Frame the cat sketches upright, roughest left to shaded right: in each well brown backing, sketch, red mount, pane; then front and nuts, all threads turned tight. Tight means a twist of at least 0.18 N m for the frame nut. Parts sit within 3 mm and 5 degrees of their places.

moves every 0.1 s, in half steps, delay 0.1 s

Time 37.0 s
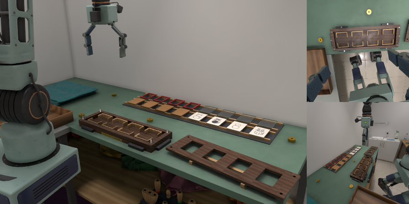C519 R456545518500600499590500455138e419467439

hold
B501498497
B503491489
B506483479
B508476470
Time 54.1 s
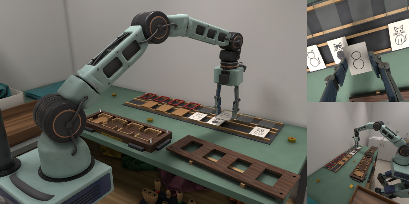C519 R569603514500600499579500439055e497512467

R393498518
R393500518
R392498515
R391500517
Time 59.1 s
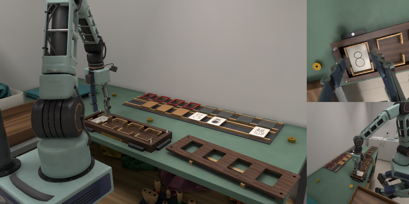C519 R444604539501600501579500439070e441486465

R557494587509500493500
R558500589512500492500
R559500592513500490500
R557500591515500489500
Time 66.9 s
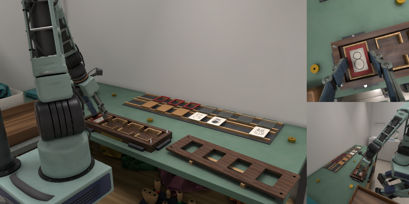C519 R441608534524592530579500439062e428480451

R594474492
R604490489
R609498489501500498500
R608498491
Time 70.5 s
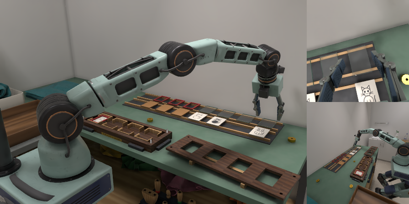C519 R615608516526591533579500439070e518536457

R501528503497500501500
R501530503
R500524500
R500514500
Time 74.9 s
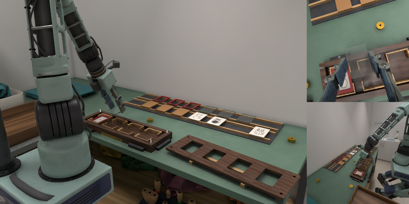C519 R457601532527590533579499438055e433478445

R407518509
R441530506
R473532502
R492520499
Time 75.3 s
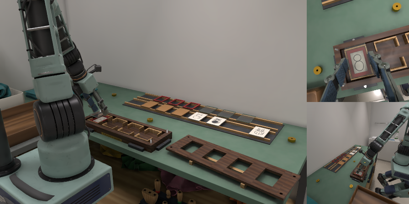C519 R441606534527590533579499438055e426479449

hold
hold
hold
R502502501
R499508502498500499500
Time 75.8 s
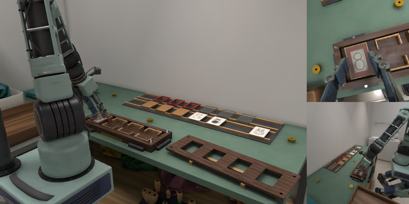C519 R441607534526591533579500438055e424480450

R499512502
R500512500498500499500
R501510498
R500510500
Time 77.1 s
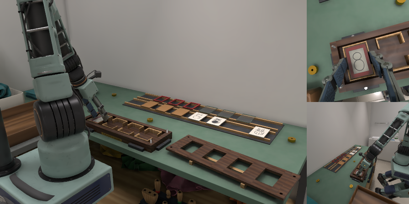C519 R441611534527591532579499438062e423482453

R511460509499500502508
R537458531496500505500
R563464552491500507500
R575480564487500510500
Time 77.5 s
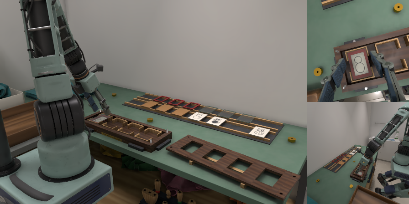C519 R444604537525592531579499438070e428480451

R580494568486500512500
R582500569486500512500
R582500569484500513500
R580500568484498513500e548554581
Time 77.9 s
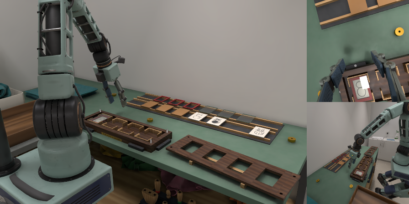C519 R461601552517596521578499438070e437485465

R582502569486498514500e552564583
R581502571486500514500
R581504571486500512500
R578512567490500509500
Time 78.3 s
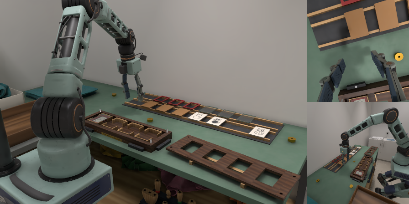C519 R479602567506599508579500438070e449500483

R570516560492500508500
R549522542496500505500
R530526528
R512516514
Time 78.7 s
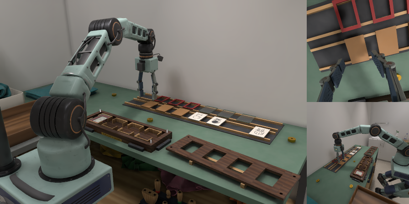C519 R493605579500600500579500439070e462522498

R503504503501500498500
hold
R499498502
hold
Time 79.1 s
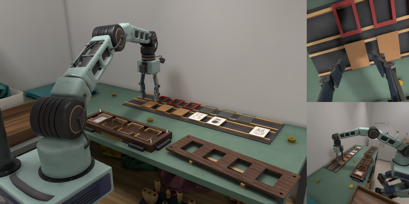C519 R495608580500600500579500439070e463526499

R502502501
R502516501
R500530500497500501500
R499530502
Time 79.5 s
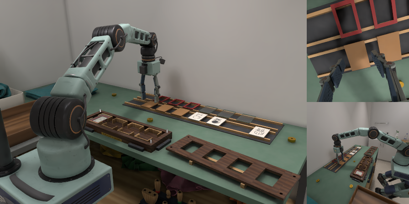C519 R495610580500600500579500439070e463526499

R499524502
R500514500
R500508500
R500504500
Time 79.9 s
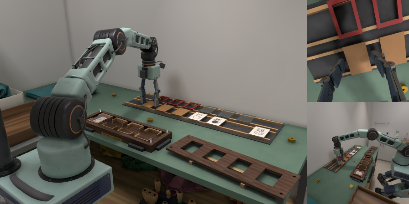C519 R495614580500600499579499439070e464529501

hold
hold
R500500500500500500480
hold
hold
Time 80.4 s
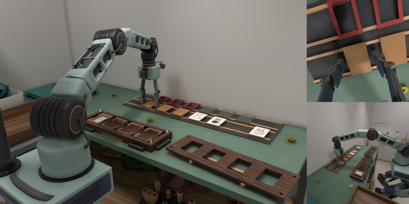C519 R495615580500600499579499439070e464529501

hold
hold
hold
R500496500500500500492
R499478497
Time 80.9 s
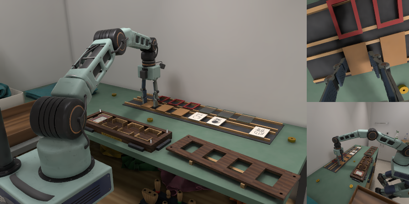C519 R495615580500600499579499439055e464529501

R495458491
R479448467
R465448440
R453460420
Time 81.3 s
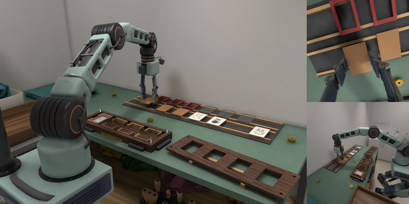C519 R493607577500600499579500439055e462521497

R447476410
R445490410
R445496408
R444500407
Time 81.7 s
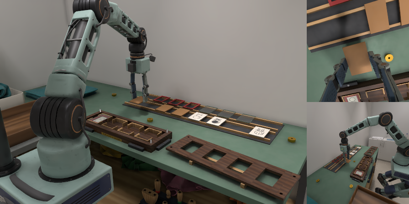C519 R483601561500600500579500439055e453499482

R444500407500500500500
R445502408
R445502408
R448508411
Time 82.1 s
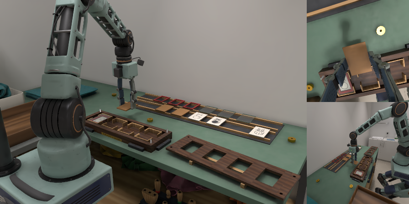C519 R470601538501600501579500439055e447486466

R452516419
R468526447
R486532477
R496524494
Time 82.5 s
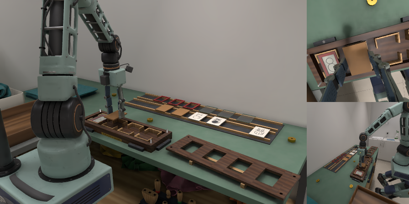C519 R460604522501600501579500439055e443480454

hold
hold
hold
R500500500
R500504500499500502500
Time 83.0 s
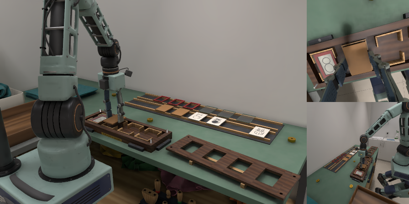C519 R459607521500600500579500439055e443481456

R498510499497500501500
R497512501
R497510501
R500510500
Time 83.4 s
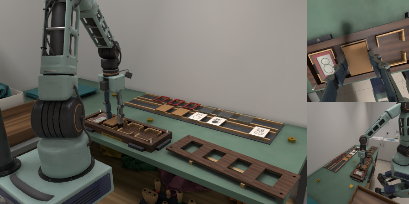C519 R459609521500600499579499439055e444482457

R500512500
R500512500
R500510500
R500510500
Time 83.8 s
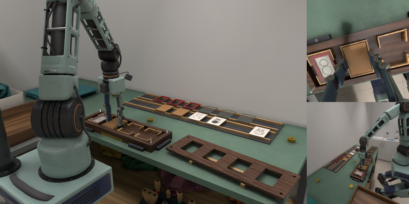C519 R459612521500600499579499439055e444482459

R500510500
R500512500
R500510500
R500506500
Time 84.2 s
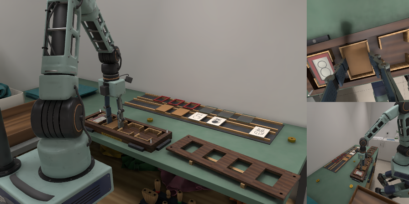C519 R459614521500600499579500439055e444483460

hold
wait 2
R500500500500500500510
R500500500500500500507
hold
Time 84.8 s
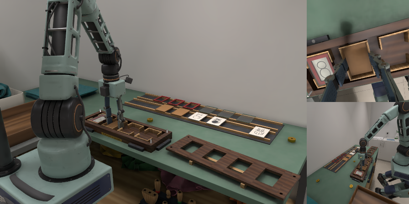C519 R459615521500600499579500439056e444483461

hold
R500488500
R500468500
R514452502500500500508
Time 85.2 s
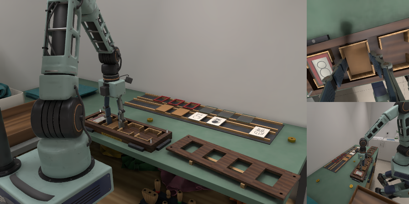C519 R459614521500600499579500439062e444483460

R542442509
R570454514
R590474518
R600492520
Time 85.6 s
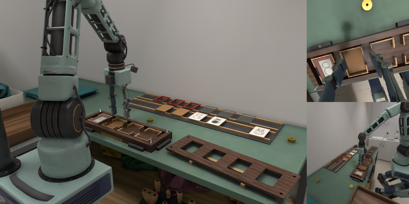C519 R467603523500600499579500439062e446481456

R604498522
R605500523
R604502520
R604500520
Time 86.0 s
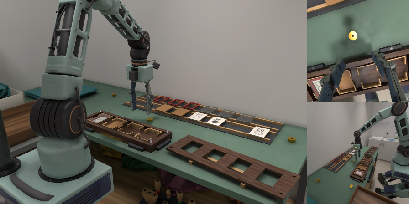C519 R490602528499600499579500439070e454486463

R604500522503500499500
R602500521
R603500519
R604502522
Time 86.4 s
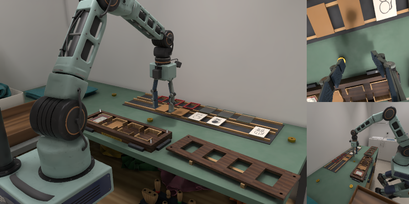C519 R512602532499600499579501439070e465493470

R604504522
R600510520502500496500
R596516519
R578522515
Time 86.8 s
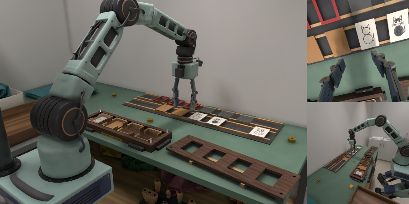C519 R535603536499600499579500439070e478504477

R550526510
R523522507
R507510503
hold
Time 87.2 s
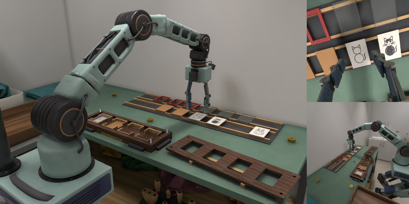C519 R547608539500600499579500439070e486515480

hold
R500500500
R502508501
R503522499499500502500
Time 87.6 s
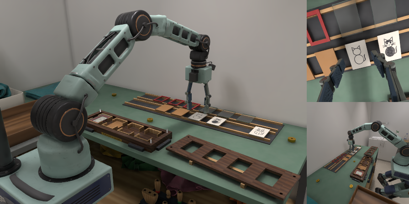C519 R547608539500600500579500439070e486514480

R503530499
R501528498
R498518499
R500510500
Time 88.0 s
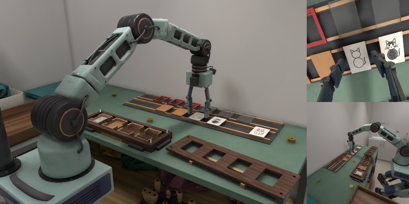C519 R548613539499600499579500439070e488517481

R502506501
R500502500
hold
hold
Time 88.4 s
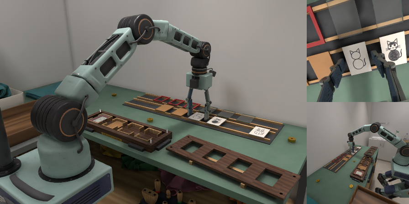C519 R548615539499600499579500439070e488517481

R500500500498500499480
hold
hold
hold
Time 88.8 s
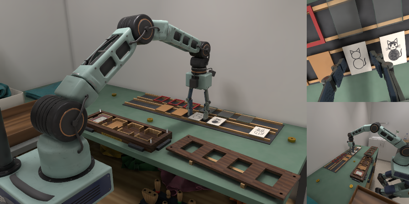C519 R548615539500600499579499439059e488518482

hold
hold
R500490500500500500492
R496470500e489488500
R478454495e474466494
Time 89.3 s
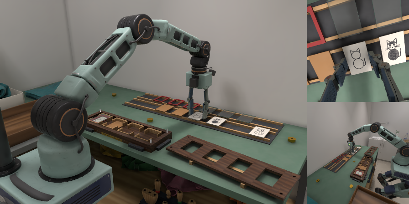C519 R548613539500600499579499439055e488517481

R446448490e458442482
R420454484e442430473
R404470481e436432471
R400486480e438440472
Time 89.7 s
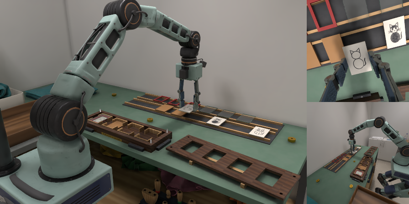C519 R537604537500600499579499439055e479506478

R398494479499500502500e441448471
R396496478
R396498480
R397500481
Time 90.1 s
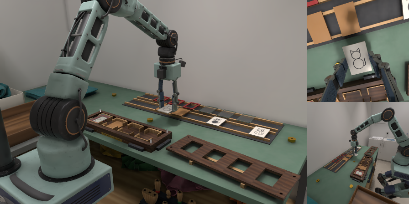C519 R512602531500600500579499439055e465493471

R396500478499500502500
R398500479
R397500481
R397500481
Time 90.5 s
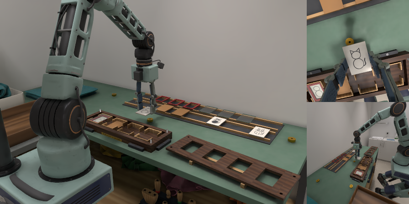C519 R489602527500600500579500439055e454486463

R396498478
R398504479
R404512481
R426522486
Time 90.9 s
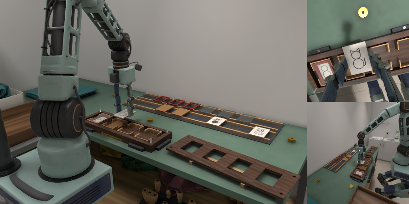C519 R467602523500600500579499439055e446481456

R458530491
R484528496502500501500
R496514498
R500502500
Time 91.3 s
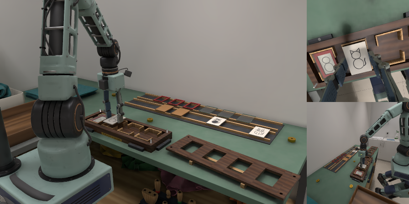C519 R459608521500600500579500439055e443481455

hold
hold
R500502500
R500508500497500501500
R500510500
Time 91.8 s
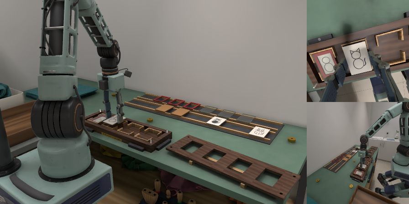C519 R459608521500600500579500439055e443481456

R501510503
R500510500
R500510500
R500510500
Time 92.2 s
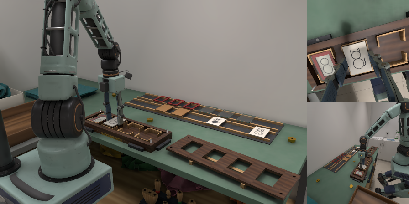C519 R459610521500600499579500439055e443482458

R500510500
R500512500
R500512500
R500508500
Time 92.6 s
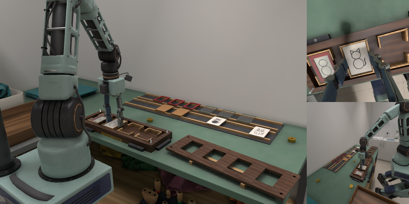C519 R459613521500600499579500439055e444483459

hold
hold
R500500500500500500510
R500500500500500500507
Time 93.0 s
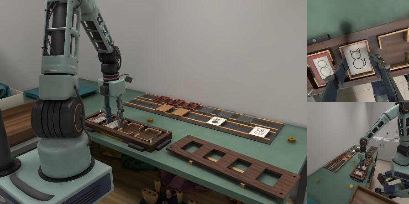C519 R459614521500600499579500439055e444483460

hold
hold
R500496500
R500478500
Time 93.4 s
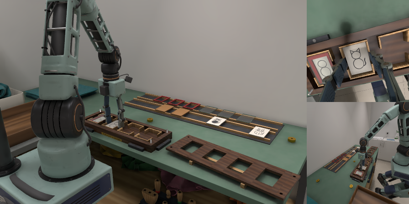C519 R459614521500600499579500439062e444483460

R503460503500500500508
R519450527503500499500
R535450556503500497500
R549468575504500495500
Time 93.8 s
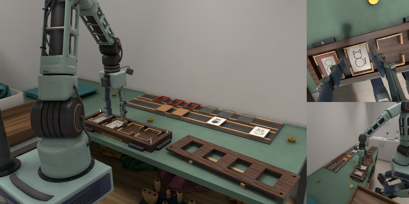C519 R461605525500600500579500439070e444481457

R555488586506500496500
R560498590507500494500
R560500590509500493500
R557500591511500494500
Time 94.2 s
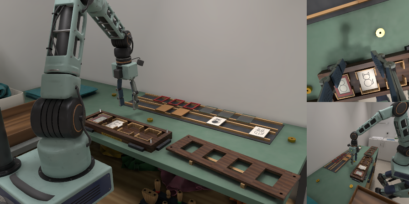C519 R474602544504600504579499439070e447487467

R557500591511500494500
R557500591510500491500
R560500590510500491500
R560500590512500492500
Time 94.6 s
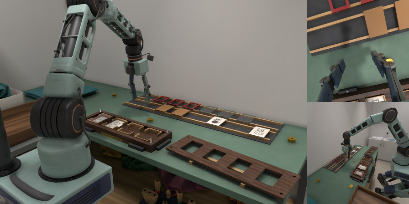C519 R486602564509599510579499439070e452496479

R557502591512500492500
R557502591512500492500
R558504589509500493500
R556510589509500495500
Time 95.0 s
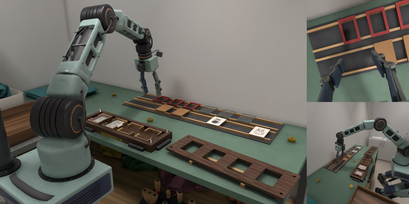C519 R499602583514598517579500439070e458509491

R550518582509500495500
R536524559
R522524535505500498500
R510516517
